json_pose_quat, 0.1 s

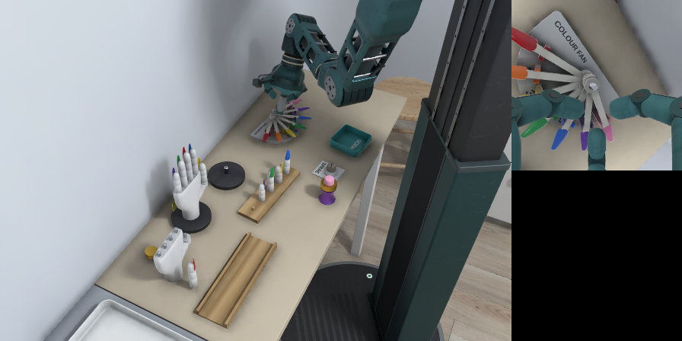R 227 -380 87, 14 -32 -94, -23 -93 29, 29, tips 0 -23 137, 20 11 137, -20 11 137. Base. Camera 395 846 997, -6 -72 -69, -100 8 0
{"arm": {"position": [0.227, -0.380, 0.087], "rotation": [0.157, 0.978, -0.105, 0.086], "gripper": 0.029, "thumb": [0.000, -0.023, 0.137], "index": [0.020, 0.011, 0.137], "middle": [-0.020, 0.011, 0.137]}, "base": [0.000, 0.000, 0.000]}

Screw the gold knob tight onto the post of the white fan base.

{"arm": {"position": [0.238, -0.364, 0.100], "rotation": [0.224, 0.969, 0.028, 0.102], "middle": [-0.020, 0.012, 0.137]}}
